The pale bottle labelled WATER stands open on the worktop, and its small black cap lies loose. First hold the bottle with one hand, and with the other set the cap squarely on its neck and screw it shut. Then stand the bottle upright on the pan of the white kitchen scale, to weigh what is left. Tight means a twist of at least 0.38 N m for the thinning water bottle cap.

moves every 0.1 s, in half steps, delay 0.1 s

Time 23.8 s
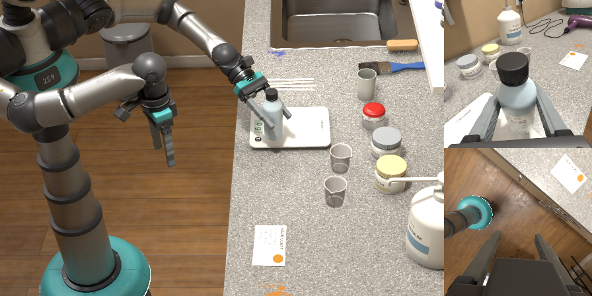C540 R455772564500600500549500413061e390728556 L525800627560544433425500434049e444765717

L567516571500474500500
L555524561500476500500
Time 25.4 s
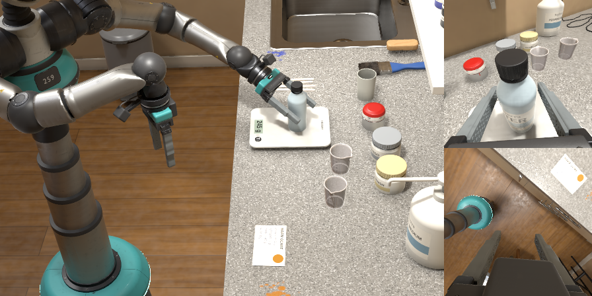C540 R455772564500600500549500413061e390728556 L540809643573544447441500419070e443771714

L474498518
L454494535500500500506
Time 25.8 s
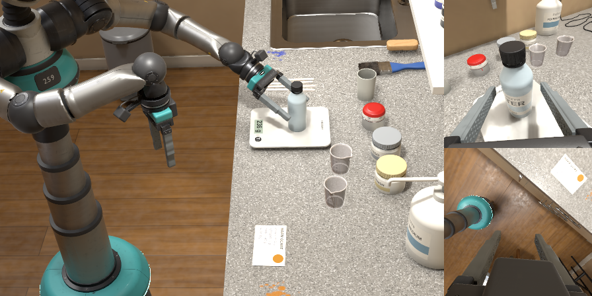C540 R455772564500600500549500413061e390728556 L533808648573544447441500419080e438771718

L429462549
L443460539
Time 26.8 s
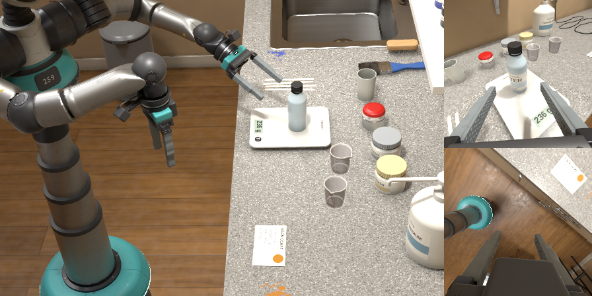C540 R455772564500600500549500413061e390728556 L518799659573544447441500419080e418768728

hold
hold
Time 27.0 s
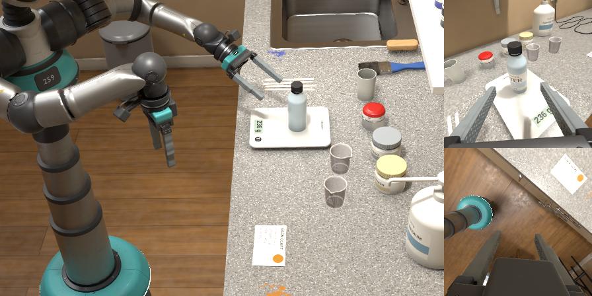C540 R455772564500600500549500413061e390728556 L518799659573544447441500419080e418768728

hold
hold
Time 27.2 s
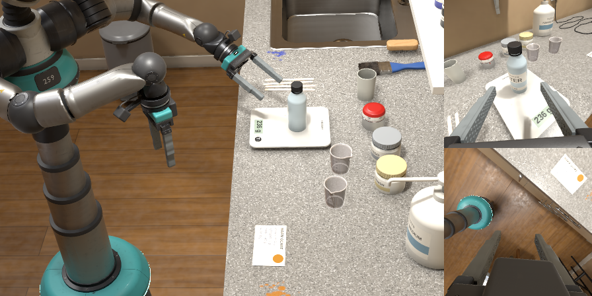C540 R455772564500600500549500413061e390728556 L518799659573544447441500419080e418768728

done
